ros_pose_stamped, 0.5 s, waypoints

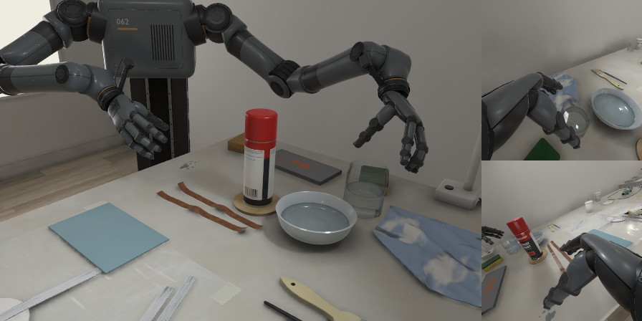R 515 75 114, 1 81 -59, 100 0 1, 96, tips 17 -13 122, 29 102 125, 6 107 124, -18 107 121. L 672 543 128, 28 -50 -82, -87 -49 1, 96, tips 17 13 122, 29 -106 123, 6 -107 125, -18 -107 121. Camera 1367 189 413, -91 8 -40, 8 100 2
right_pose: {position: {x: 0.5151, y: 0.0752, z: 0.1144}, orientation: {x: -0.630, y: -0.632, z: -0.322, w: 0.317}}
right_gripper: {position: 0.0960}
right_thumb: {thumb_x: 0.0166, thumb_y: -0.0128, thumb_z: 0.1218}
right_index: {index_x: 0.0286, index_y: 0.1020, index_z: 0.1248}
right_middle: {middle_x: 0.0056, middle_y: 0.1070, middle_z: 0.1244}
right_ring: {ring_x: -0.0180, ring_y: 0.1073, ring_z: 0.1213}
left_pose: {position: {x: 0.6716, y: 0.5430, z: 0.1284}, orientation: {x: 0.825, y: -0.478, z: 0.259, w: 0.155}}
left_gripper: {position: 0.0960}
left_thumb: {thumb_x: 0.0169, thumb_y: 0.0127, thumb_z: 0.1219}
left_index: {index_x: 0.0291, index_y: -0.1060, index_z: 0.1235}
left_middle: {middle_x: 0.0056, middle_y: -0.1070, middle_z: 0.1246}
left_ring: {ring_x: -0.0180, ring_y: -0.1070, ring_z: 0.1210}

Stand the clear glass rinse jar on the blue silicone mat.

right_pose: {position: {x: 0.5153, y: 0.0752, z: 0.1132}, orientation: {x: -0.630, y: -0.632, z: -0.322, w: 0.317}}
right_thumb: {thumb_x: 0.0167, thumb_y: -0.0134, thumb_z: 0.1213}
right_index: {index_x: 0.0286, index_y: 0.1062, index_z: 0.1231}
right_middle: {middle_x: 0.0056, middle_y: 0.1076, middle_z: 0.1240}
right_ring: {ring_x: -0.0182, ring_y: 0.1065, ring_z: 0.1214}
left_pose: {position: {x: 0.6767, y: 0.5346, z: 0.1141}, orientation: {x: 0.825, y: -0.479, z: 0.258, w: 0.155}}
